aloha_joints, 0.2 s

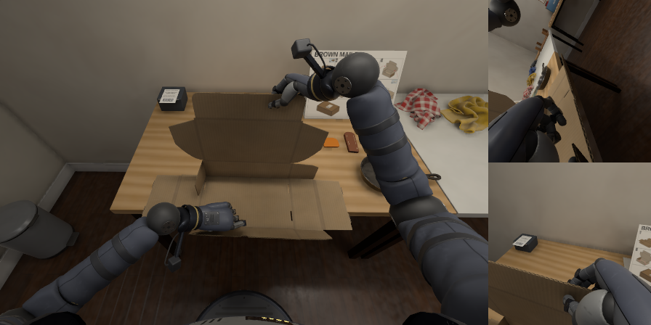R joints 47 24 -28 110 45 -86 59, 576 -72 1123, 3 57 -82, 100 -4 1, 0, tips 18 52 117, 21 64 125, 5 63 124, -13 63 122, -27 63 110. L joints 4 36 -39 120 50 -50 -56, 375 51 843, 38 -15 -91, 3 99 -15, 29, tips 16 -16 107, 16 -78 107, 6 -44 75, -10 -40 66, -21 -39 59. Torso joints 759. Base. Head 0 52. Camera 124 0 1464, 62 0 -79, 0 -100 0
[0.070, 0.627, -0.688, 2.096, 0.874, -0.880, -0.976, 0.31, 0.016, -0.016, 0.107, 0.016, -0.078, 0.107, 0.006, -0.044, 0.075, -0.010, -0.040, 0.066, -0.021, -0.039, 0.059, 0.814, 0.428, -0.480, 1.928, 0.777, -1.497, 1.025, 0.00, 0.018, 0.052, 0.117, 0.021, 0.064, 0.125, 0.005, 0.063, 0.124, -0.013, 0.063, 0.122, -0.027, 0.063, 0.110, 0.759, 0.000, 0.000, 0.000, 0.001, 0.906]

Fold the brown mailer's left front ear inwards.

[0.101, 0.634, -0.631, 2.076, 0.924, -0.890, -0.914, 0.31, 0.016, -0.016, 0.107, 0.015, -0.078, 0.107, 0.006, -0.044, 0.075, -0.010, -0.040, 0.067, -0.021, -0.039, 0.059, 0.813, 0.425, -0.483, 1.921, 0.777, -1.502, 1.029, 0.00, 0.019, 0.075, 0.101, 0.020, 0.047, 0.119, 0.005, 0.048, 0.117, -0.012, 0.059, 0.121, -0.027, 0.061, 0.109, 0.759, 0.000, 0.000, 0.000, -0.002, 0.906]
